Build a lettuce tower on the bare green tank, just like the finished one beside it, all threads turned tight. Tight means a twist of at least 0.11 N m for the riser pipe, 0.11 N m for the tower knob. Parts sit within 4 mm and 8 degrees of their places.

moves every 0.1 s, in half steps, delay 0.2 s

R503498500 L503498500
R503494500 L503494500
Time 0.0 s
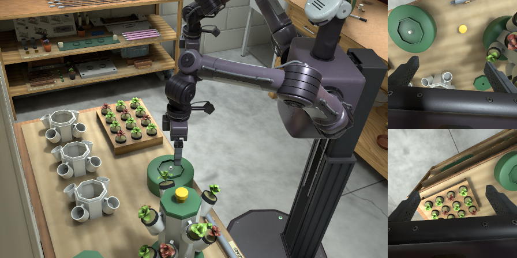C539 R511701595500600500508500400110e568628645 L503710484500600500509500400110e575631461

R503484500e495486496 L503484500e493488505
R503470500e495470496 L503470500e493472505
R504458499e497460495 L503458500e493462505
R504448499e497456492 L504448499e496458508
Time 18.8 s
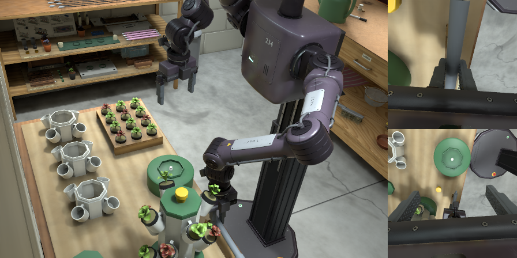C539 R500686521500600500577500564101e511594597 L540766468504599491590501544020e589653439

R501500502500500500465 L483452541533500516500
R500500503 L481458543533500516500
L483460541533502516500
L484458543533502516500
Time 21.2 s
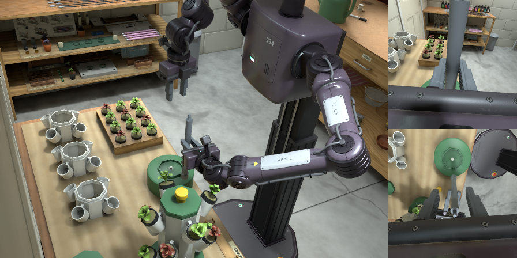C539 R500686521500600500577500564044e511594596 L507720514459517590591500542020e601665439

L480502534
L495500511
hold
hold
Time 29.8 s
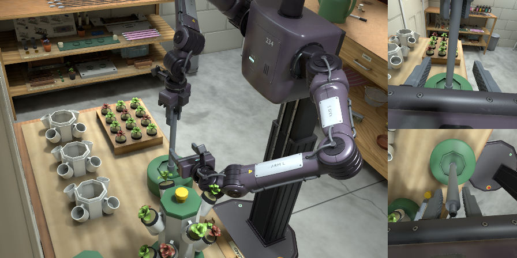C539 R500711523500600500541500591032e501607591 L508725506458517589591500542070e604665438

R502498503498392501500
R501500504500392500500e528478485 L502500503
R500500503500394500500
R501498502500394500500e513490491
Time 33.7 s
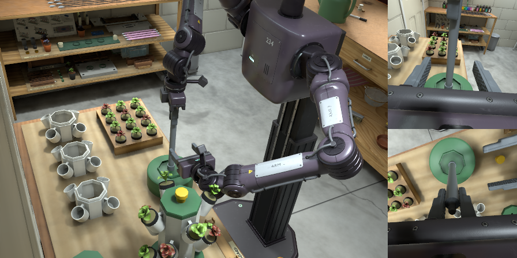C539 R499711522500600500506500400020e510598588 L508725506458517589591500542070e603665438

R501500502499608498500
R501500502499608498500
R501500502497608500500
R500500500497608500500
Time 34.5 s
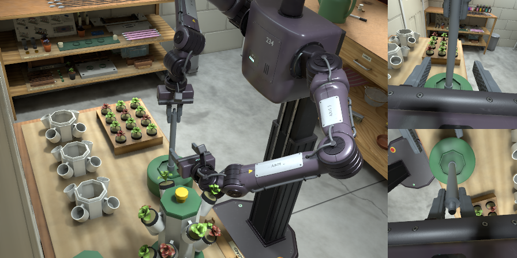C539 R500711523500600501400500501020e498610591 L508725506458517589591500542070e603665438

R497500500498608501500
R497500500498608501500
R496500501498608501500e487526502
R496500501498608501500
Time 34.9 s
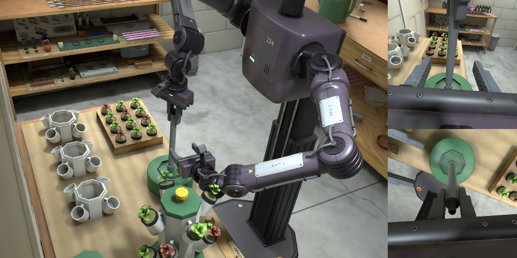C539 R500711523500600501433500574020e494616593 L508725506458517589591500542070e603665438

R496500501498608501500e499504498
R494500502498608501500e502498496
R494500502498608501500e504496495
R494500502498610501500
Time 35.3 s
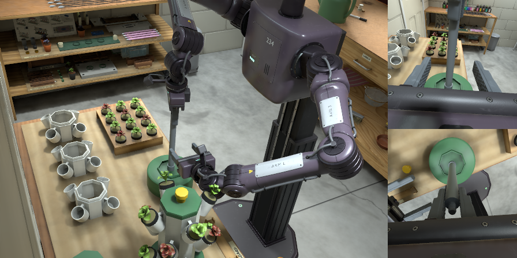C539 R500711522501600500508500600020e493618593 L508725506458517589591500542070e603665438

R495500503500610503500e500502497
R493500505500608500500e502500496
R495500506500608500500e502496496
R496500505501608502500e501500494
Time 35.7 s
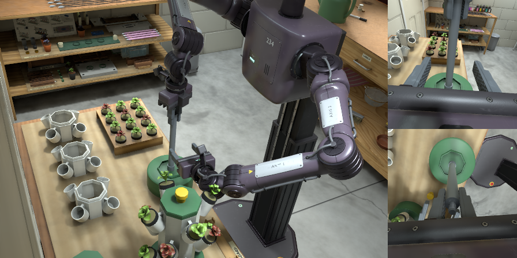C539 R500711522501600500579499561020e493619593 L508725506458517589591500542070e603665438

R496500505501608502500e503498493
R497500507500608500500e500502497
R497500507500608500500
R497500507500608500500e499504496
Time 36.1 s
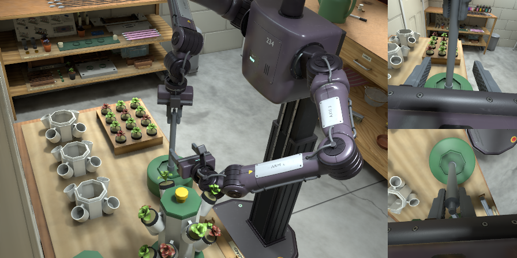C539 R500712522500600500599500483020e493619593 L508725506458517589591500542070e603665438

R499500506500584500500
R499500506500540500500
hold
hold
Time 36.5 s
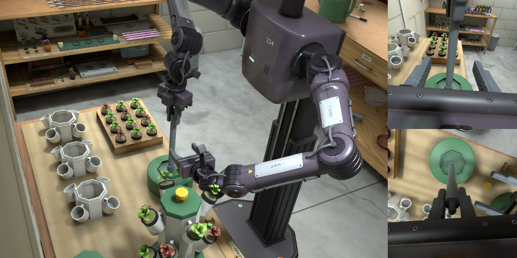C539 R499712522500600500573500431020e492620594 L508725506458517589591500542070e603665438

R501500504500498500512
hold
hold
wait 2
R502498503
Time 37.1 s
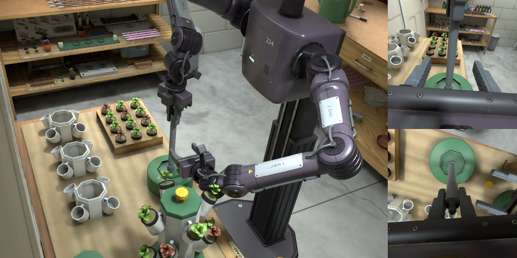C539 R499712522500600500573500431032e492620593 L508725506458517589591500542070e603665438

R502498503500492500500
R502498503500454500500e510486493
R502500503500414500500
R501498502498396501500e515474494
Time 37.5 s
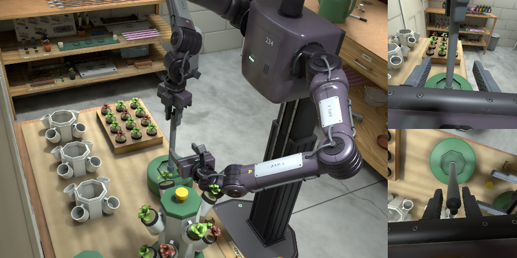C539 R499712522500600500577500437032e493618593 L508725506458517589591500542070e603665438

R502498503500394500500
R501498504500392500500
R501500504500392500500e518476490
R500498503498394501500
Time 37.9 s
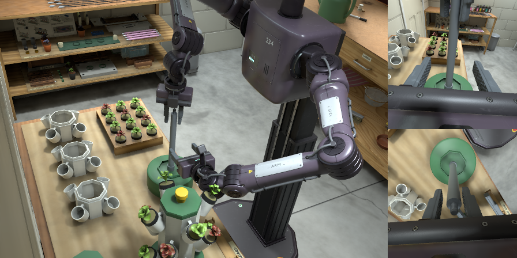C539 R499712522500600500600500509032e496613592 L508725506458517589591500542070e604665438

R501498502498394501500e522474489
R502498503500392500500
R502498503500392500500
R502498503500392500500e524476488
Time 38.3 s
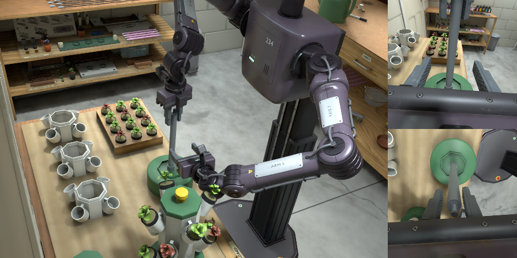C539 R499712522500600500561500579032e501607591 L508725506459517589591500542070e603665438

R501500504500394500500
R500498503498394501500
R501498502498392501500
R502498503500392500500e515488490
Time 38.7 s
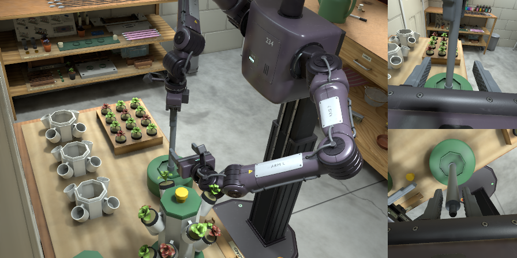C539 R499712522500600500483500599032e506602589 L508725506458517589591500542070e603665438

R502500503500394500500e501500494
R501500504500394500500e500502497
R501498504500392500500e502502496
R501498504500392500500e496504498
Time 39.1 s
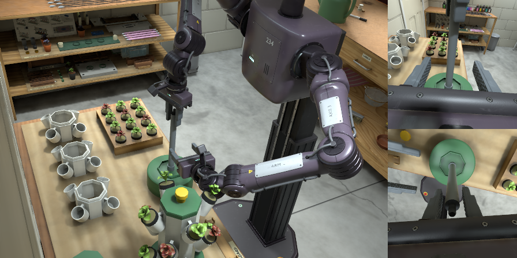C539 R499712522500600500417500555032e508600588 L508725506458517589591500542070e603665438

R501498502498394501500e499502496
R501500502500394500500e501500494
R501498504500392500500e498504497
R501498504500392500500e500502497
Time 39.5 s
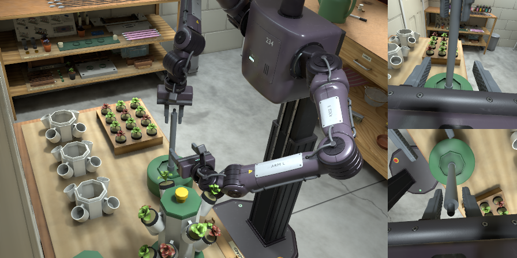C539 R499712522500600500403500476032e508600588 L508725506458517589591500542070e603665438

R501500504500392500500e501502494
R502500503500392500500e497506495
R501498502500392500500
R501498502500394500500
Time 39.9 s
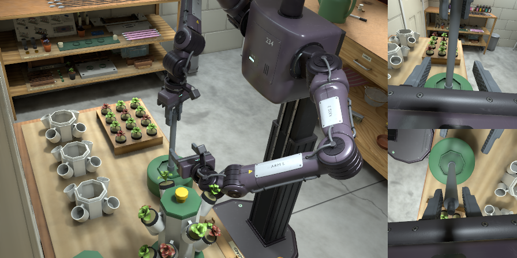C539 R499712522500600500452500413032e508600588 L508725506458517589591500542070e603665438

R502498503500402500500
R502498503500438500500
R502498503500478500500
hold
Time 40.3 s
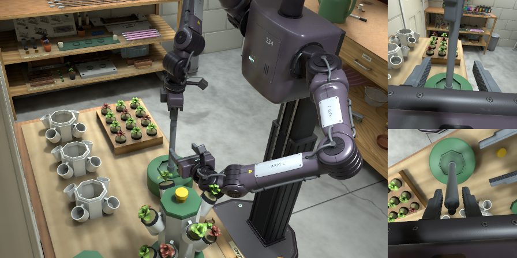C539 R499712522500600500524500403032e513596586 L508725506458517589591500542070e603665438

hold
R500500503500502500468
hold
hold
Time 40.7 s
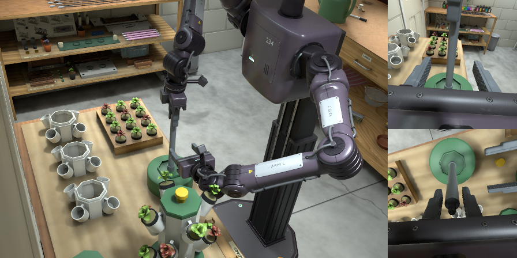C539 R499712522500600500528500404032e513596586 L507725506458517589591500542070e603665438

hold
hold
hold
R502498503498506501500
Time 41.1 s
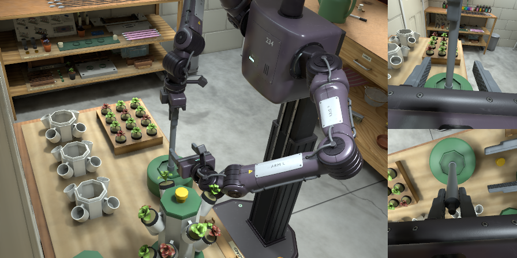C539 R499712522500600501527501404020e513596586 L508725506458517589591500542070e603665438

R502498503498544501500
R502498503500586500500
R502498503499604498500
R502498503497606500500
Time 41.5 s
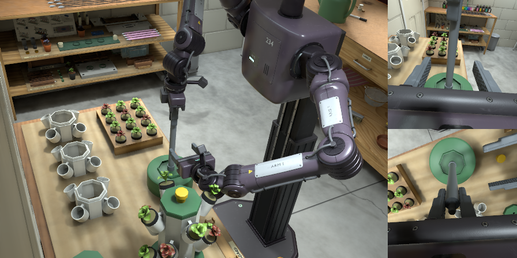C539 R499712522500600501504501400020e510598587 L508725506458517589591500542070e603665438

R501498502498608501500
R500498500499608498500
R500498500497606500500 L501498502
R502498499498606501500
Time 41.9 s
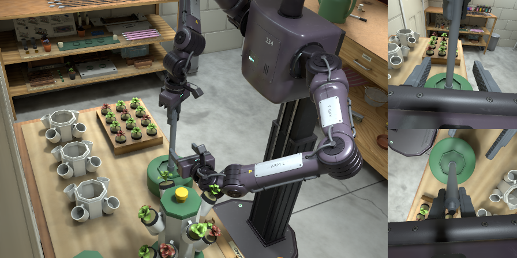C539 R499712523500600501430501429020e503604590 L508725506458517589591500542070e603665438

R499498498497608500500
R499500498497608500500e481526504
R499500498498608501500
R497500500498606501500
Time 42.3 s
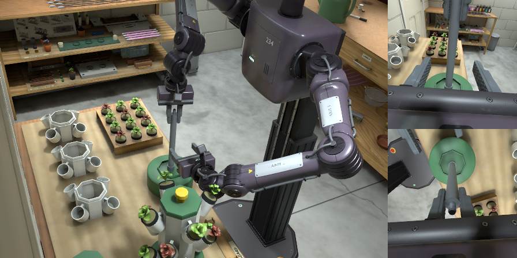C539 R500712523500600501400500502020e498610591 L508725506458517589591500542070e603665438

R496500498498606501500
R494500499498608501500
R496500501498608501500e487524502
R496500501498608501500
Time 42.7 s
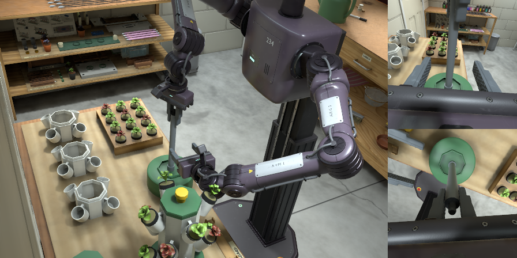C539 R500712523501600501433500574020e494616592 L508725506458517589591500542070e603665438

R496500501498608501500e494512499
R494500502498608501500e499504498
R494500502500608503500e502498496
R495500503500608503500e500500497
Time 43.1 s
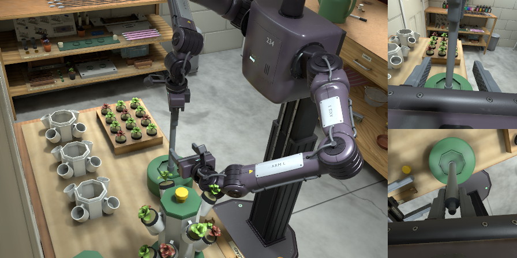C539 R500712522501600500509500600020e493619593 L508725506458517589591500542070e603665438

R493500505501606502500e502498496
R493500505501606502500e502500496
R495500506501608502500e499504498
R495500506501608502500e500500497
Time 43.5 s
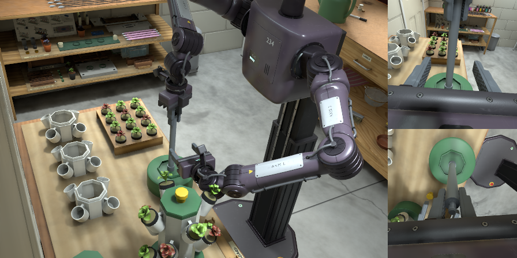C539 R500712522501600500579499562020e493619593 L508725506458517589591500542070e603665438

R497500507501608502500e501500494
R497500507500608500500e502498496
R497500507500606500500
R499500506500598500500e495514496
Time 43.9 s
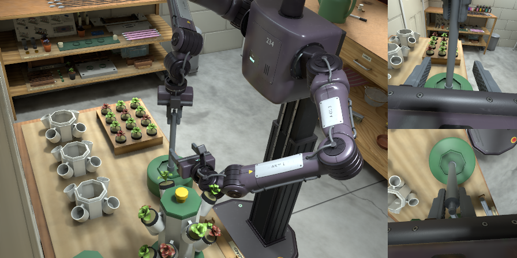C539 R500712522500600500599500484020e493619593 L507725505458517589591500542070e603665438

R499498506500562500500
R500498507500522500500
hold
hold
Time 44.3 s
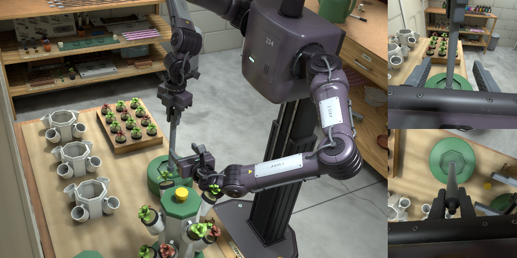C539 R499712522500600500574500433020e492621594 L507725506458517589591500542070e603665438

R501498504500498500512
hold
hold
hold
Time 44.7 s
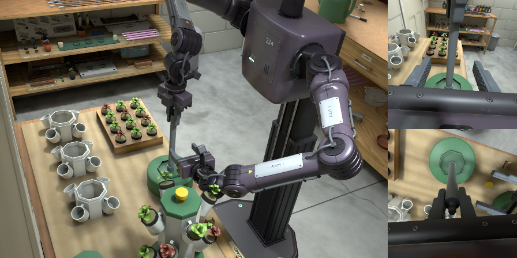C539 R499712522500600500574500432020e492621594 L507725506458517589591500542070e603665438

hold
hold
R502500503500492500500
R502500503500454500500
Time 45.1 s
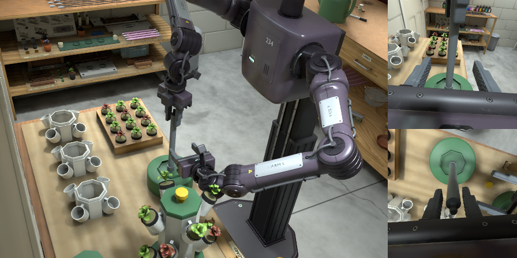C539 R499712522500600500574500432032e492621594 L507725506458517589591500542070e603665438

R502498503500414500500
R502498503500396500500e514476492
R501500504500394500500
R501498504500394500500
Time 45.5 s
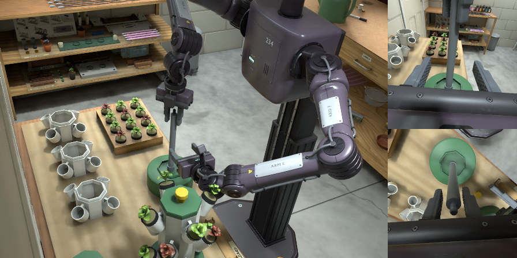C539 R499712522500600500598500481032e493618593 L507725506458517589591500542070e604665438

R501498504498392501500e518474490
R502500503498392501500
R501498502500392500500
R501498502500394500500e521476488
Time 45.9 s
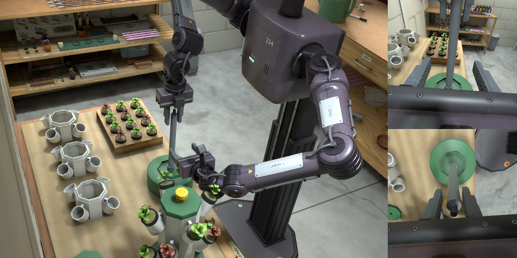C539 R499712522500600500581500559032e497612592 L507725506458517589591500542070e603665438

R500498503498394501500
R502498503500392500500
R502498503500392500500e524476486
R502500503498392501500
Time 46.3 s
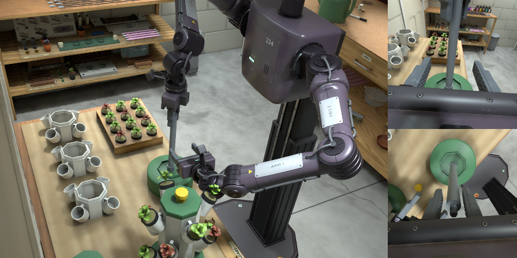C539 R499712522500600500512500599032e501606590 L508725506458517589591500542070e603665438

R501500504498394501500
R501498504500394500500
R501498502500392500500e516488488
R501498502500392500500e505498494
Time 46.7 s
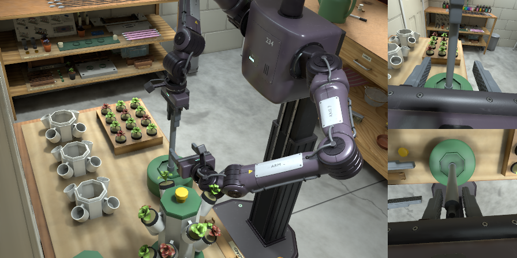C539 R499712522500600500436500577032e507601588 L508725506458517589591500542070e603665438

R501498504500394500500e500502497
R501498504498394501500e499502498
R501500504498392501500e498502497
R502500503500392500500e499504496
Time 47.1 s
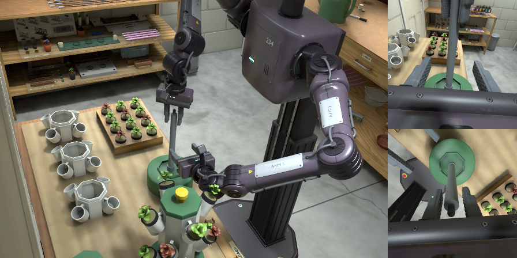C539 R499712522500600500400500505032e508600588 L507725506458517589591500542070e603665438

R502500503500394500500e501504494
R501498502500394500500e499502496
R500498503500392500500e499502496
R501498504500392500500e499504496
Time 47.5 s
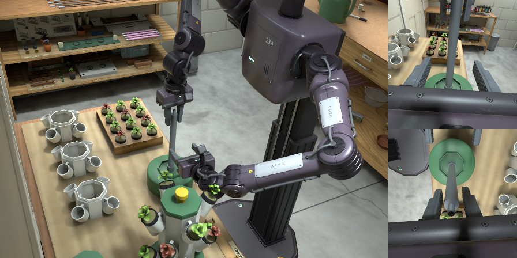C539 R499712522500600500428500430032e508600588 L508725506458517589591500542070e603665438

R502498503500394500500
R502498503500394500500
R502498503500400500500
R502498503500438500500
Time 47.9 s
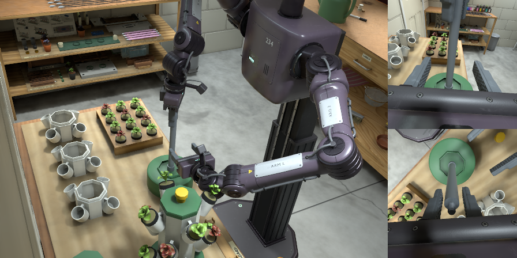C539 R499712522500600500502500400032e511598587 L507725506458517589591500542070e603665438

R501500504500478500500
R500500503
hold
R501498502498502501468
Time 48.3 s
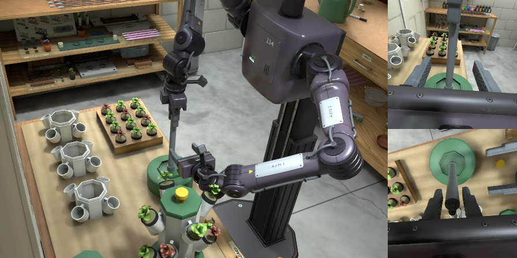C539 R499712522500600500530500405032e513597586 L508725506458517589591500542070e603665438

R502498503
R502498503500500500500
hold
hold
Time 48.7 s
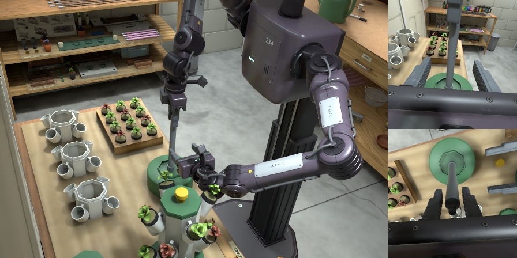C539 R499712522500600500529500404024e513597586 L508725506458517589591500542070e603665438

hold
R501500504500508500500
R501500504500544500500
R501500504500582500500
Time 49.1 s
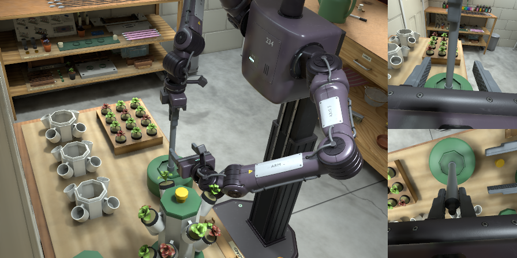C539 R499712522500600500527500404020e513597586 L508725506458517589591500542070e603665438

R500500503500600500500
R501500502500602500500
R501500502500602500500
R501500502499602498500
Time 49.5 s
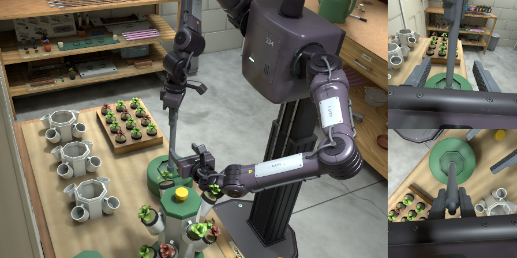C539 R499712522500600501459500409020e507601588 L507725506458517589591500542070e603665438

R501500502497604500500
R500500500497604500500
R500500500497602500500e479524505
R500500500497602500500
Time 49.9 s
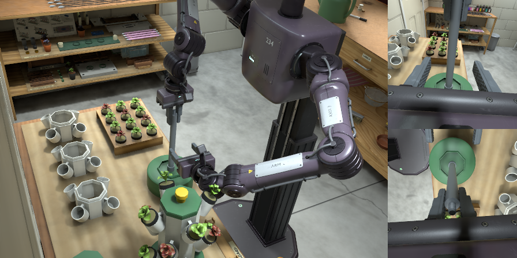C539 R500712523500600501406500465020e501607590 L508725506458517589591500542070e603665438

R497500500498604501500
R497500500498604501500
R497500500498604501500
R497500500498602501500e485524503
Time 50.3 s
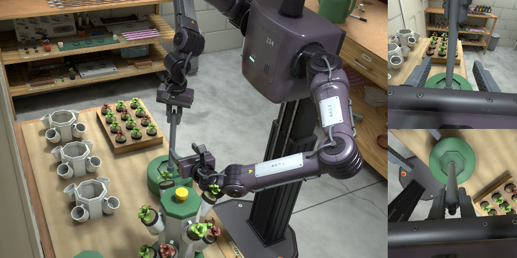C539 R500712523500600501409500542020e497613592 L508725506458517589591500542070e603665438

R496500501498602501500
R496500501498604501500
R496500501498604501500e488522501
R496500501498602501500e499504498
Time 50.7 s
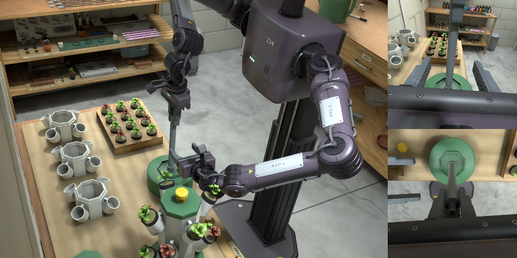C539 R500712522501600501465500594020e493618593 L508725506458517589591500542070e603665438

R494500502498602501500
R495500503498604501500e500502497
R495500503498604501500e502498496
R495500503500604503500e499504496
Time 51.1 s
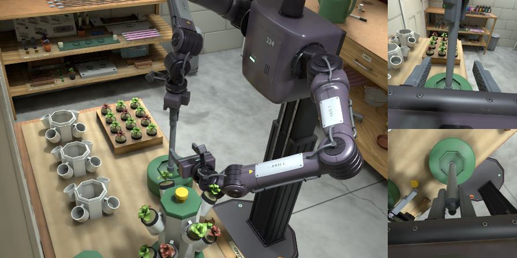C539 R500712522501600500542499591020e493619593 L508725506458517589591500542070e603665438

R495500503501604502500e502498496
R496500505500604500500e502498496
R498500504500604500500e502498496
R498500501500598500500
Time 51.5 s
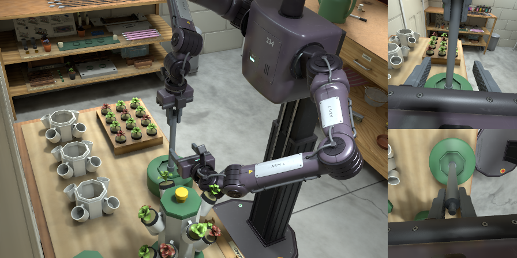C539 R500712522500600500594500535021e492619593 L508725506458517589591500542070e603665438

R497500500500562500500
R497500500
hold
R497500500500502500500
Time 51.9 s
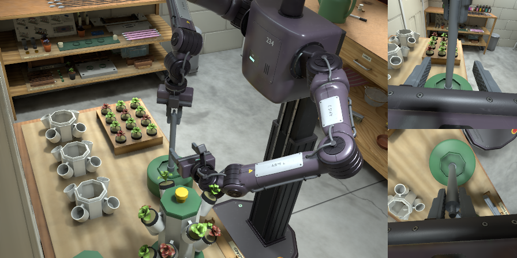C539 R500712523500600500599500490021e492621593 L508725506458517589591500542070e603665438

hold
R497500500500502500520
hold
hold
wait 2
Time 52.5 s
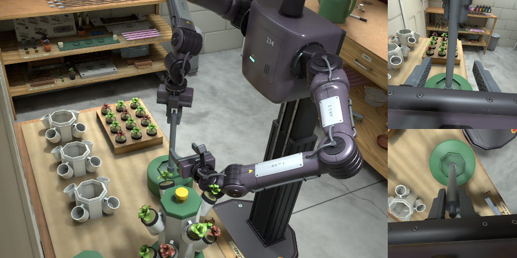C539 R499712522500600500599500488030e492621593 L508725506458517589591500542070e603665438

hold
hold
hold
hold
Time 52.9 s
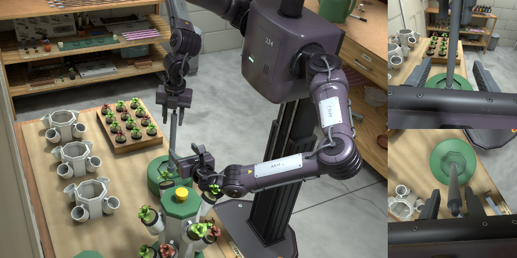C539 R499713522500600500599500488040e492621593 L507725506458517589591500542070e603665438

hold
R500468503e517464500 L501502484497486495503
R500436507498498501500e527442508 L501506470495472489507
R493424522498492501500e522446528 L491510470495468486500
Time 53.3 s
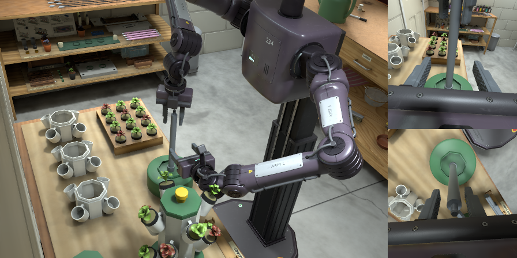C539 R499710522501600500599499489040e493617593 L507726504455519587589499546070e606664438

R481432543500484500503e523448543 L473514480495468486510
R460462565500472500500e515460556 L456518487495466486500
R449498580500464500500e500486563 L448520492495466486504
R448526583500462500500e491506560 L442522494494466485500
